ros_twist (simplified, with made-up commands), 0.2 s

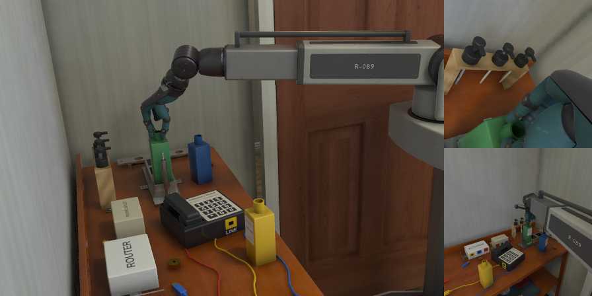R 716 -322 189, 0 1 -100, 64 -77 -1, 15, tips 15 31 122, 24 61 123, 5 62 123, -8 29 65, -17 31 57. Base. Camera 936 1016 666, -27 -89 -37, -95 31 -7

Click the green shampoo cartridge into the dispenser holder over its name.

twist: {linear: {x: -0.001, y: 0.000, z: -0.019}, angular: {x: 0.00, y: 0.00, z: 0.00}}
gripper: {position: 0.001}
thumb: {thumb_x: 0.000, thumb_y: 0.000, thumb_z: 0.000}
index: {index_x: 0.000, index_y: 0.000, index_z: 0.000}
middle: {middle_x: 0.000, middle_y: 0.000, middle_z: 0.000}
ring: {ring_x: 0.000, ring_y: 0.000, ring_z: 0.000}
little: {little_x: 0.000, little_y: 0.000, little_z: 0.000}
cmd_vel: {linear: {x: 0.000, y: 0.000}, angular: {z: 0.00}}
